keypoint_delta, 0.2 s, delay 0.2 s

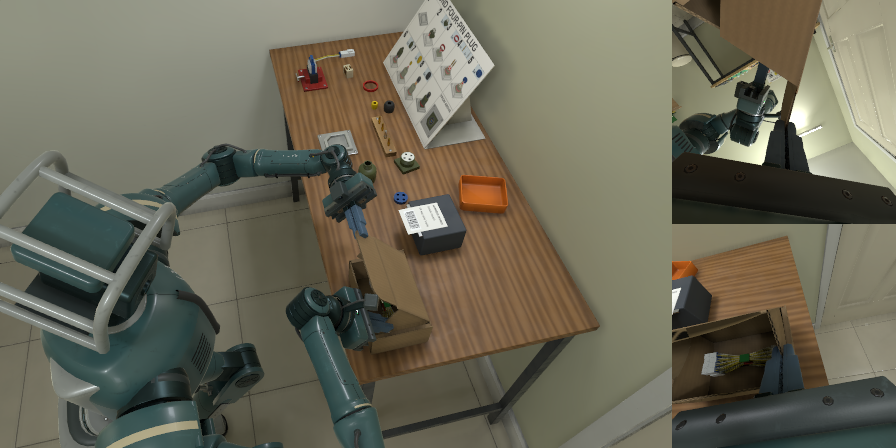R 101 953 457, 72 67 18, 25 -1 -97, 2. L 51 854 615, 23 0 -97, 74 -65 17, 2. Base. Camera 1867, 0 80 60, 100 0 0

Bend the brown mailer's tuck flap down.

R487485492487500545509501463 L500500500497502500504497501 B500500500
